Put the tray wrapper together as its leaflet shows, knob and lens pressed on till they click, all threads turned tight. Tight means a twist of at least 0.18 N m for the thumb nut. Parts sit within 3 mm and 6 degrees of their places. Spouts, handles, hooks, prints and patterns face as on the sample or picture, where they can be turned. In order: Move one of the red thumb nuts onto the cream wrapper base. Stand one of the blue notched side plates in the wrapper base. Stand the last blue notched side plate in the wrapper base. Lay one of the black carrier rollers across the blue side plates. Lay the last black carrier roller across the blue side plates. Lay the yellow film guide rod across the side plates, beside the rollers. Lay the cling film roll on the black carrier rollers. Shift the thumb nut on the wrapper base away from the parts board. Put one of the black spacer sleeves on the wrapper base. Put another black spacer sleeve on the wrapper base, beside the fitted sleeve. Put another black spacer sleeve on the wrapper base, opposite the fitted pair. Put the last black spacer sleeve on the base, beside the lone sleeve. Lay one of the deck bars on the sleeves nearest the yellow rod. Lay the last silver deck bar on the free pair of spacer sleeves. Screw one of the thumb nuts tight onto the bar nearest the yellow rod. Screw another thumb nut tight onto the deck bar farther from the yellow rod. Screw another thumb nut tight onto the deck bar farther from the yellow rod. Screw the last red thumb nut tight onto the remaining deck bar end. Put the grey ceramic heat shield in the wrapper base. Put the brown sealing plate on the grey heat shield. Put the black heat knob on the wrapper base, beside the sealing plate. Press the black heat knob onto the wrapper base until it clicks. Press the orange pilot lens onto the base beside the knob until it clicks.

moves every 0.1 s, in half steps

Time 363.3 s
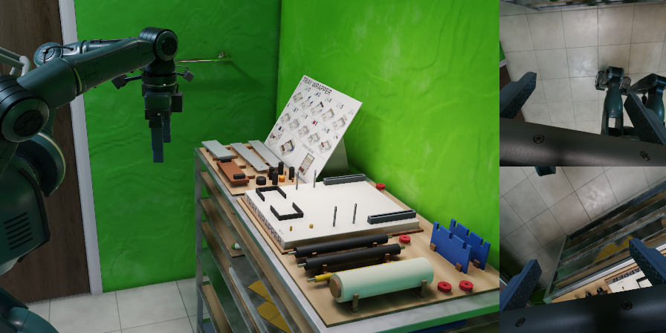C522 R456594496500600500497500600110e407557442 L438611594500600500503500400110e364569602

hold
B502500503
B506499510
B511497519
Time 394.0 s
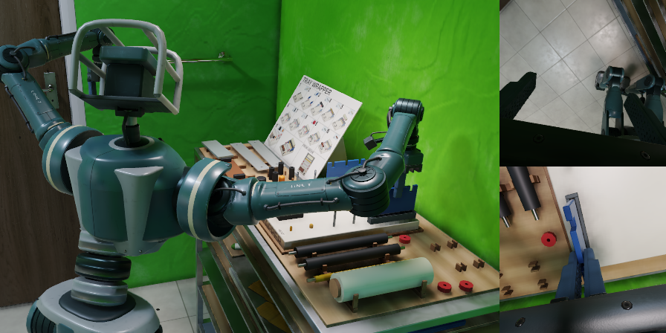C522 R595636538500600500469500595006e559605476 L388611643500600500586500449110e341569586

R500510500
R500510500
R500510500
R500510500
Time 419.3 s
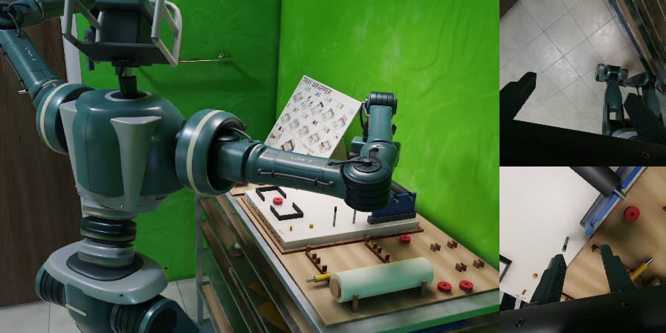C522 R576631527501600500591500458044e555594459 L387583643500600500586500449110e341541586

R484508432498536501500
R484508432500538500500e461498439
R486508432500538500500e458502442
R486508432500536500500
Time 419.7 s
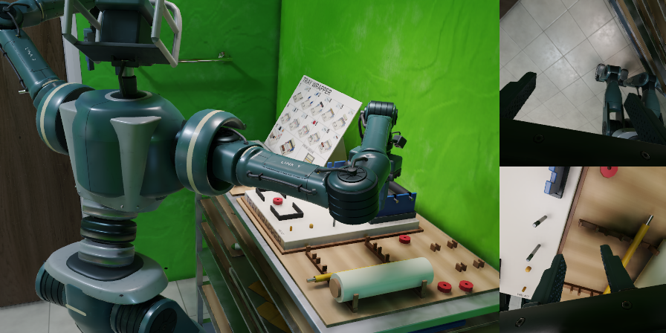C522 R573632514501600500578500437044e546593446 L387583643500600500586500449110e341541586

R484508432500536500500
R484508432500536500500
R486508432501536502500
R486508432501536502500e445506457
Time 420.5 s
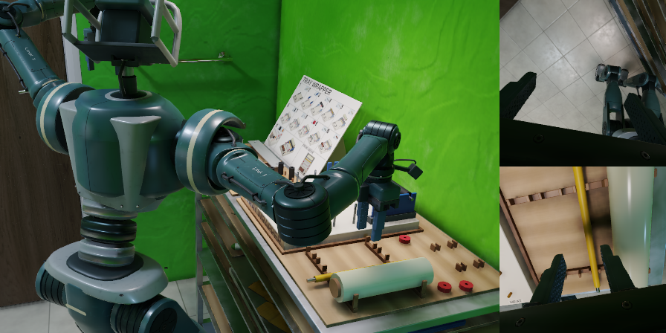C522 R566635486500600500536500407044e522593427 L387583643500600500586500449110e341541586

R497502479500512500500
R498502490
hold
hold
hold
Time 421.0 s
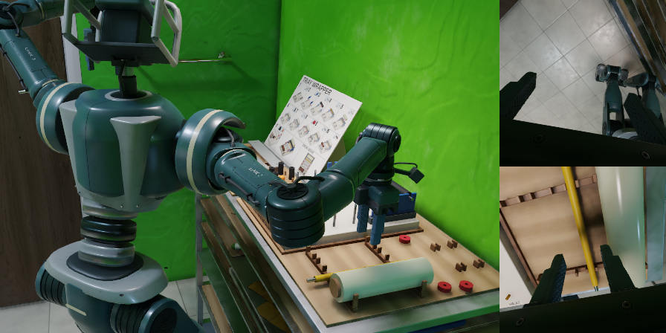C522 R566636483500600500531500405044e519593426 L387583643500600500586500449110e341541586

R501512502498500501482
R501530502
R502554499e497504499
R502574499e496510497
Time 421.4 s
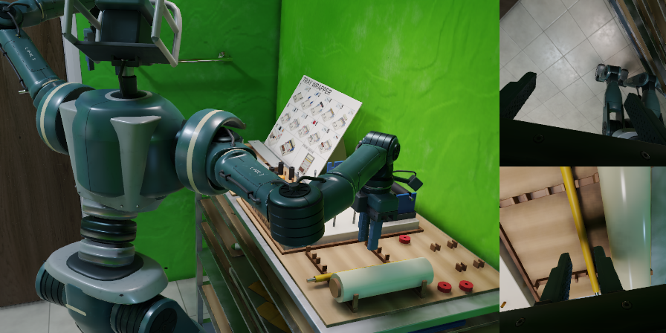C522 R566642484500600500531500405026e519593426 L387583643500600500586500449110e341541586

R500574500
R500564500
R500546500
R500528500
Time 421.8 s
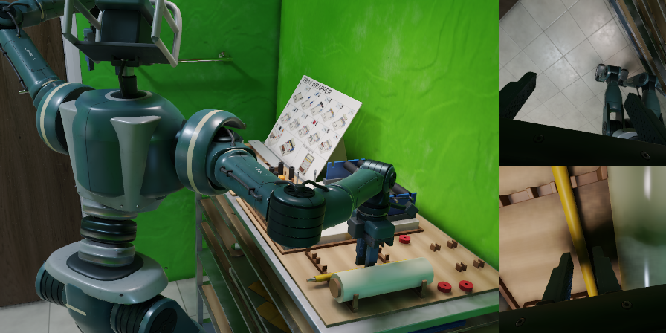C522 R566655483500600499531500405026e519594426 L388583643500600500586500449110e341541586

R500514500
hold
hold
R500500500500500500474
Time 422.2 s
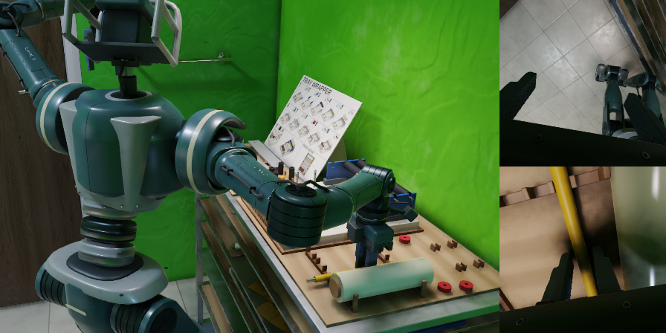C522 R566658484500600500531500405026e519593426 L387583643500600500586500449110e341541586

hold
hold
hold
hold
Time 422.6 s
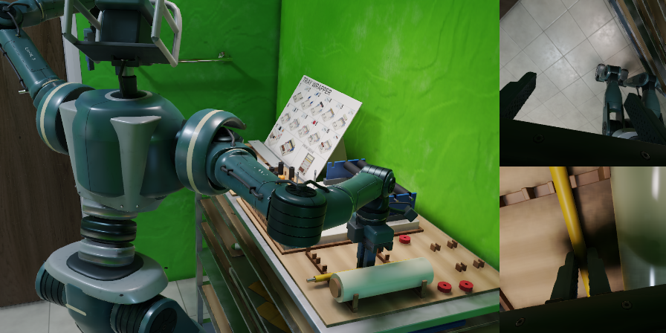C522 R566658483500600500531500405013e519593426 L387583643500600500586500449110e341541586

hold
R501486502
R501470506500502500500e504504503
R501450522500512500500e512508508
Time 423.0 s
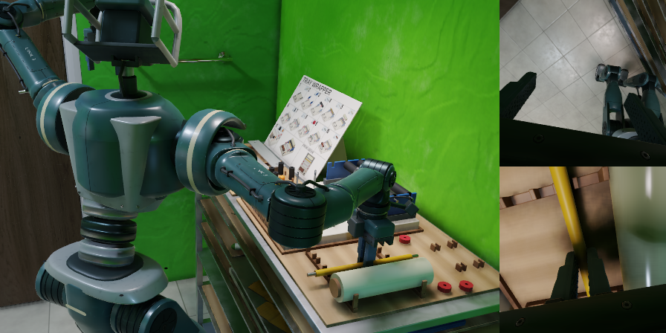C522 R566654485500600500530500404013e519594426 L387583643500600500586500449110e341541586

R503436540500522500500
R505444553500530500500
R506460561500534500500
R507472563500536500500
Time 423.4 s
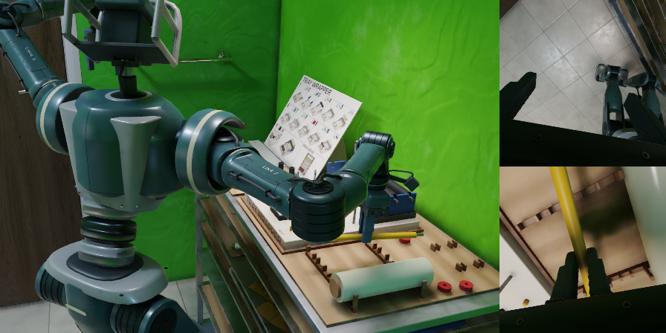C522 R567644495500600500510500401013e528594431 L387583643500600500586500449110e341541586

R507478563500536500500
R506480565500536500500
R506480565500536500500
R506480565502538499500
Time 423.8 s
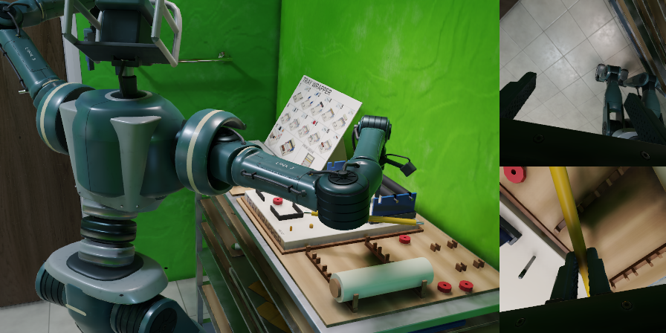C522 R569638511500600499479499402013e540593440 L388583643500600500586500449110e341541586

R505482564500536500500
R507480563500536500500
R508480565500536500500
R505480564500536500500
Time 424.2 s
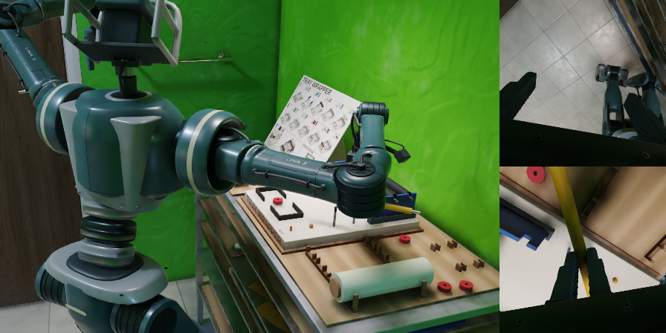C522 R570634525500600499454499411013e550593452 L388583643500600500586500449110e341541586

R505480564500536500500
R507480563502536499500
R508480565502536499500
R508480565500536500500
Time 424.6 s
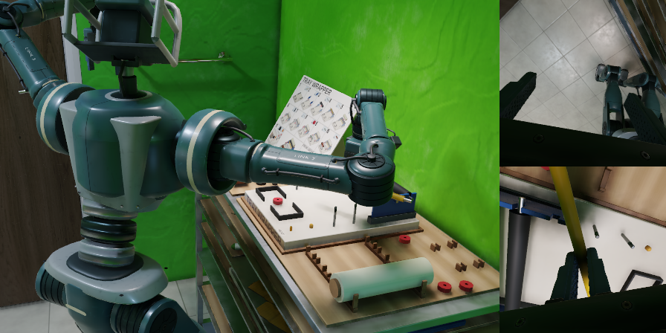C522 R572630539500600500431500427013e557594466 L388583643500600500586500449110e341541586

R507480563500536500500
R505480564502538499500e519492564 Le499500498
R505482564500536500500e514486564
R507488563500536500500e513490565
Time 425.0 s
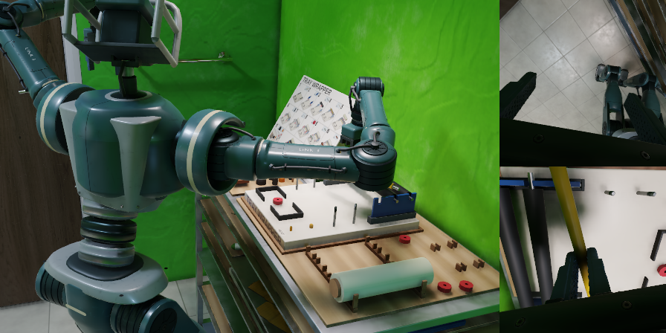C522 R573626551499600500416499446013e562593480 L387583643500600500586500449110e341541585

R507500563499534498500
R505520553502530499500
R503536540502522499500
R503536521500512500500
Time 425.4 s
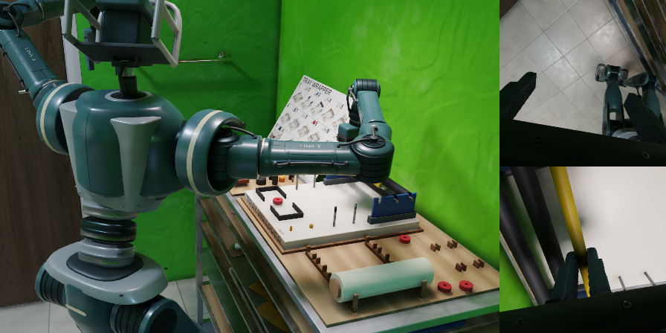C522 R574630562500600500406500466013e563593491 L387583643500600500586500449110e341541585

R502528508500504500500
hold
R499504498
hold
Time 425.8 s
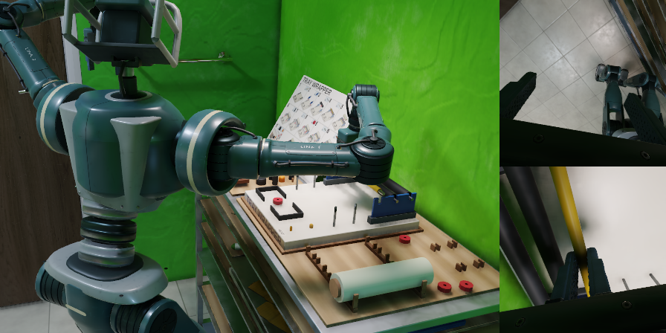C522 R575634563500600500405500468013e563594491 L387583643500600500586500449110e341541585

hold
R500500500
R500504500
R500508500500502500500
R500508500
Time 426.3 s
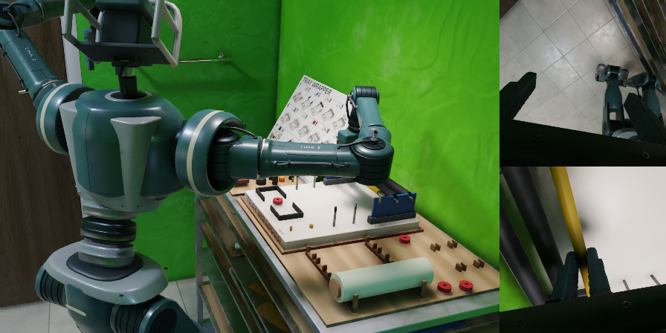C522 R575635563500600500405500469013e563595491 L388583643500600500586500449110e341541585

R500508500
R500510500
R500512500
R500510500
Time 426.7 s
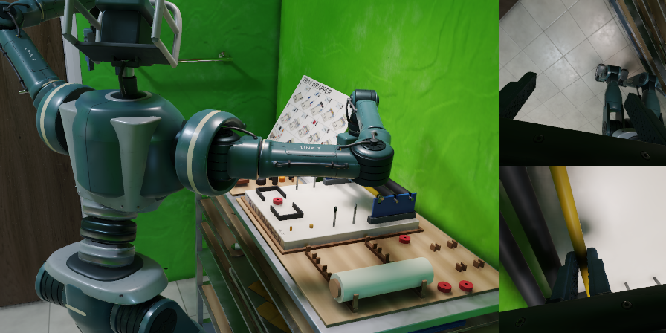C522 R575637563500600500405500469013e563595490 L388583643500600500586500449110e341541585

R499510498
R500510500
R500510500
R500508500
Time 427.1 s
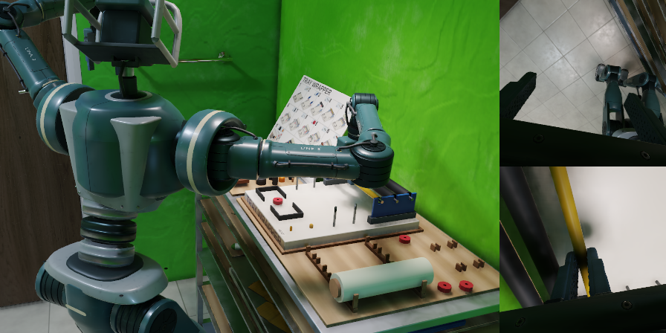C522 R575640563500600500405500469013e563596490 L388583643500600500586500449110e341541585

R500508500
hold
R500502500
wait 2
R500502500500500500510
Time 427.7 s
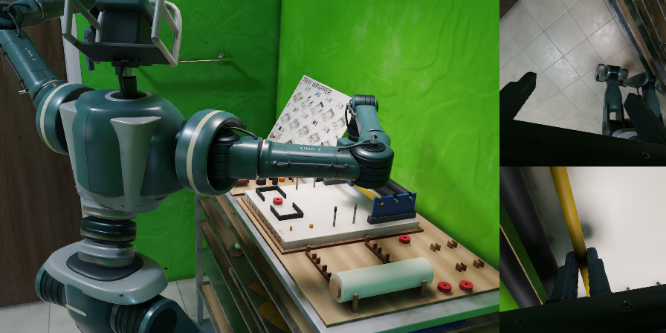C522 R575640563500600500405500469013e563596490 L387583643500600500586500449110e341541585

hold
R500500500
hold
hold
hold
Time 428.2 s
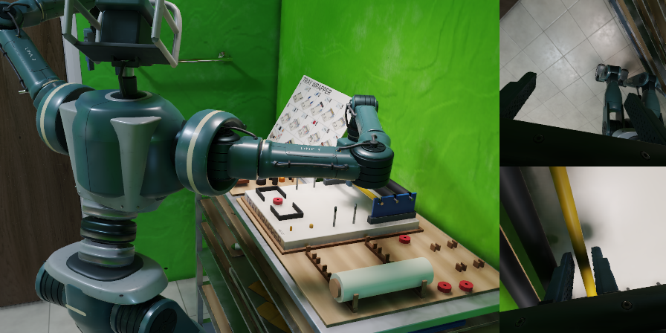C522 R575641563500600500405500469023e563596490 L387583643500600500586500449110e341541585

R500486500
R499470498500498500500
R500454485500492500500
R498448468500486500500
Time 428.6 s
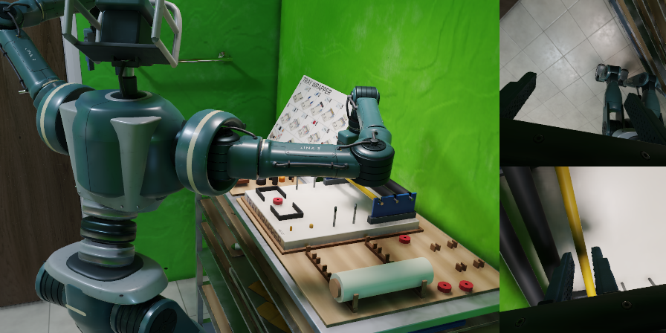C522 R575633561500600500406500465023e563595489 L387583643500600500586500449110e341541585

R497462446500476500500
R499482432500468500540
R498496424500464500540
R498500424500464500540
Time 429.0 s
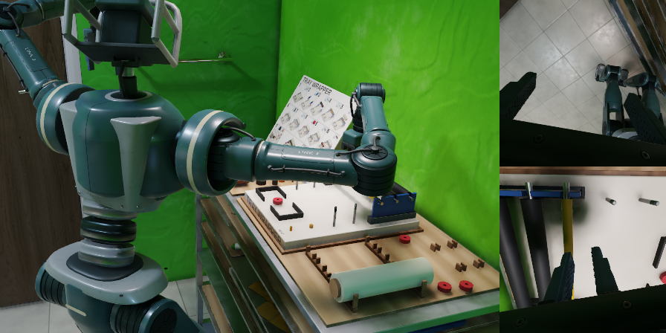C522 R574629546500600501417501444023e561594477 L388583643500600500586500449110e341541585

R498500424498464501540
R497500422498464501540
R498500424500464500537
R498500424500464500500
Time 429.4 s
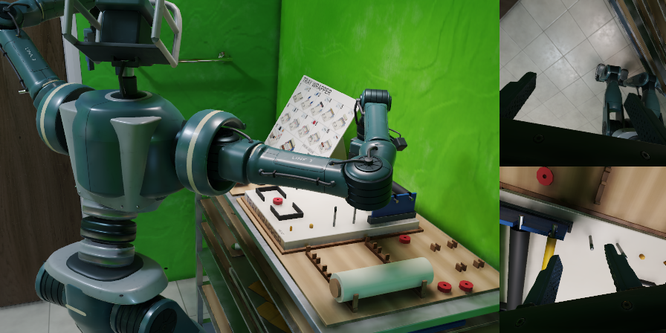C522 R573629529500600500436501423058e555594461 L387583643500600500586500449110e341541586

R498500424498464501500
R498500424498464501500
R498500424500462500500
R498500424500462500500e454506440
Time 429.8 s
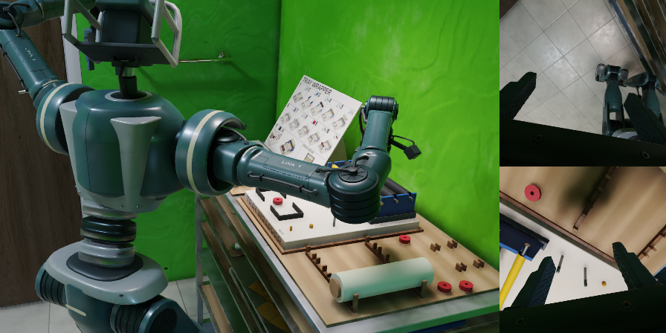C522 R573629513500600500460500409072e546593447 L387583643500600500586500449110e341541586

R497500422500464500500e453510447
R498500424500464500500e448502449
R498500424498464501500e444484451
R499500423498464501500e441470455
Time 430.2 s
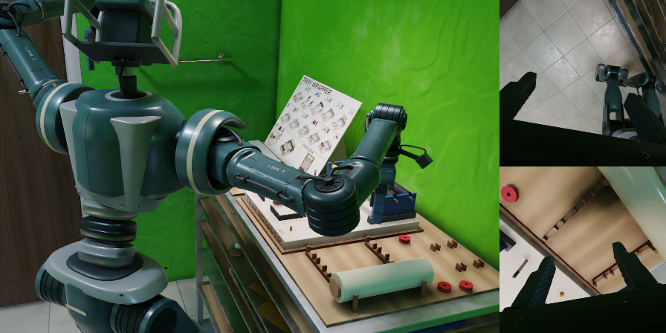C522 R572629496500600500486500401072e535593435 L388583643500600500586500449110e341541586

R498500424500464500500e436464457
R498500424500462500500e435472460
R498498424500462500500e444488469
R498500426500464500500e448500473
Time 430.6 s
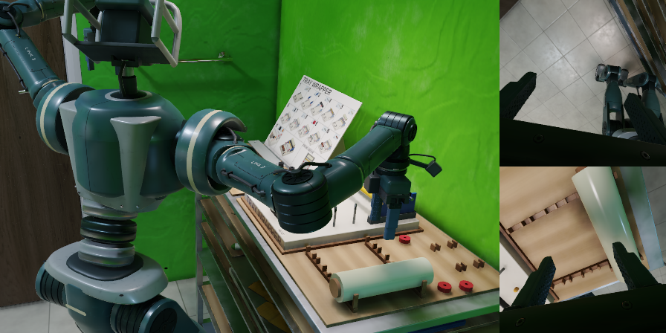C522 R571629479500600500513500401072e521588427 L387583643500600500586500449110e341541586

R499500432500468500500e454508477
R498500444500474500500
R500500462500482500500
R501500478498490501500
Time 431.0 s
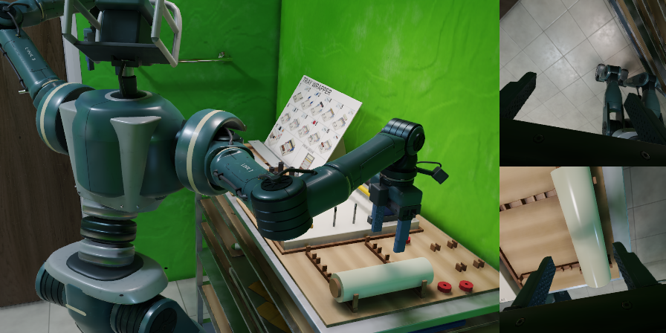C522 R571629468500600501530501405072e513589423 L387583643500600500586500449110e341541586

R499500489498494501500
hold
hold
hold
R501514502
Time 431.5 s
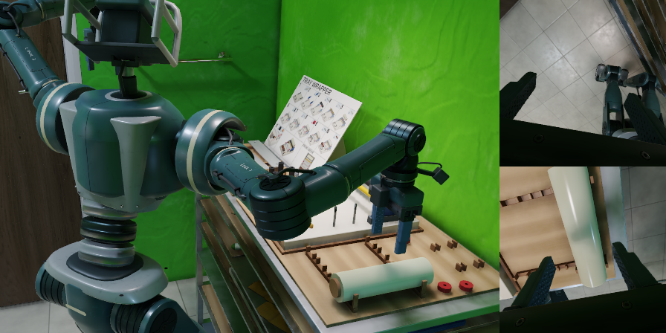C522 R571629468499600500532500405072e513589423 L387583643500600500586500449110e341541585

R500530500
R500550500
R500566500499500498500e491514495
R500566500e494518496
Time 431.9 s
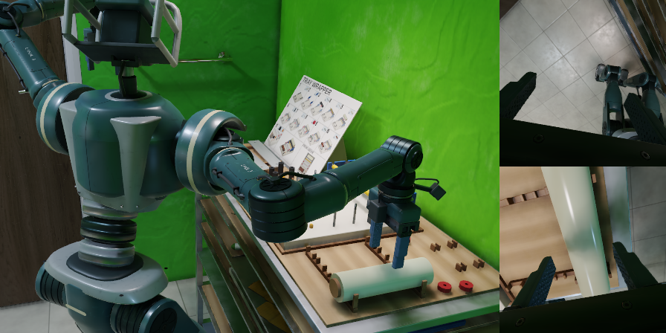C522 R571640468500600500532500405072e512590423 L387583643500600500586500449110e341541585

R502554499
R502548499
R500546500
R500536500
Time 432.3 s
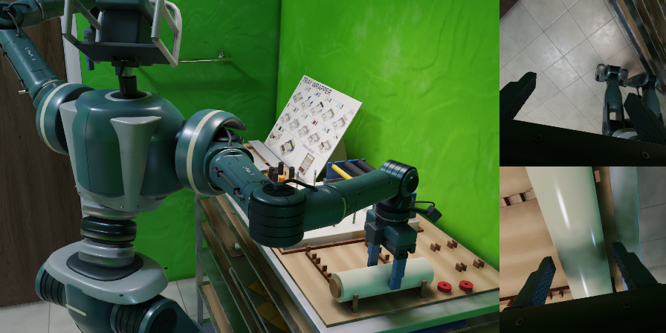C522 R571651468500600499532499405072e511592423 L387583643500600500586500449110e341541586

R500524500
R500514500
hold
hold
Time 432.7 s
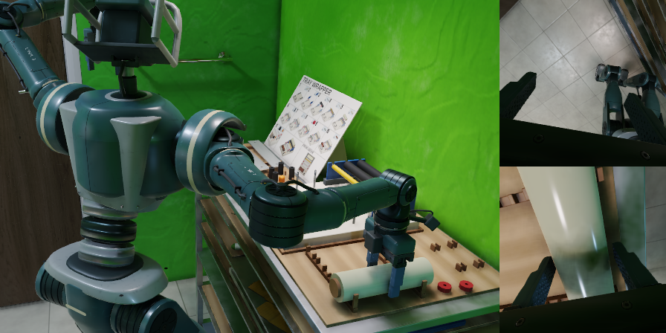C522 R571654468500600499532499405072e512592423 L387583643500600500586500449110e341541586

R500498500500500500495
hold
R500500500500500500495
R500500500500500500495
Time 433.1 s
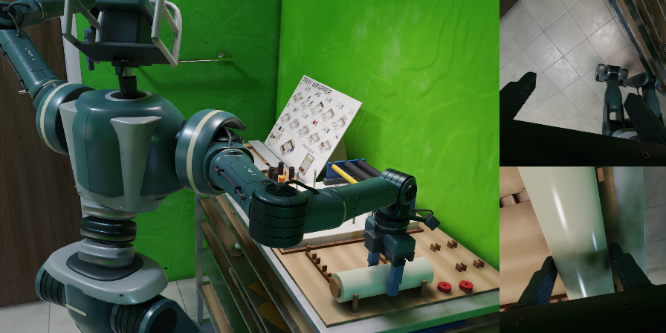C522 R571654468500600499532499405065e512592423 L387583643500600500586500449110e341541586

R500500500500500500495
R500500500500500500495
R500500500500500500495
R498500501
hold
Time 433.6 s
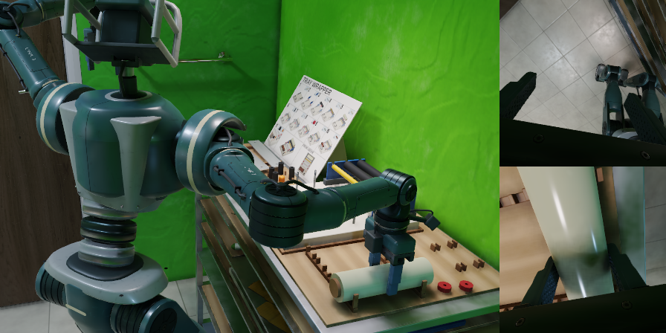C522 R571654468500600499532499405058e512592423 L388583643500600500586500449110e341541586

R498500501502500499495
hold
hold
hold
R500486500
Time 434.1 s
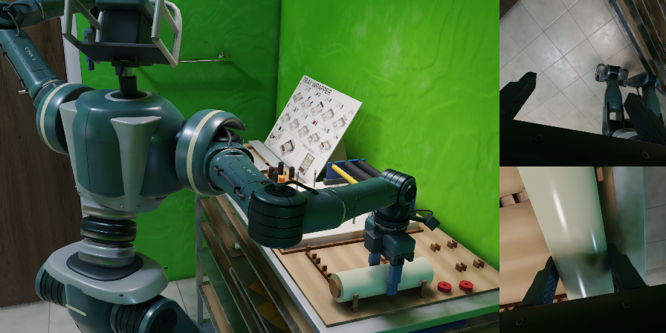C522 R571654467501600500532500405058e511592422 L388583643500600500586500449110e341541586

R501466502500502500500e500502500
R501434506500504500500e506496504
R501412517500508500500e511488504
R507416543500518500500e535486514
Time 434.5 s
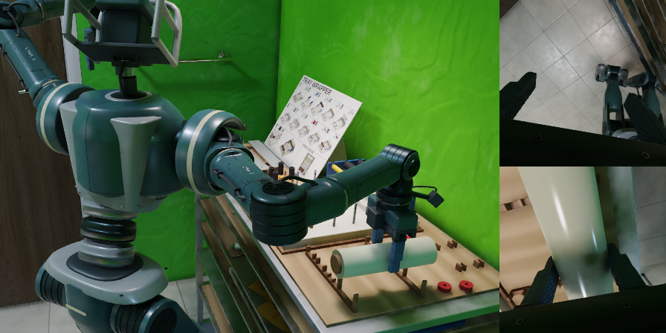C522 R571640470501600500527500404058e512591423 L388583643500600500586500449110e341541586

R514434568500528500500e557492524
R516458583500536500500
R516476585500538500500
R516484585500538500500
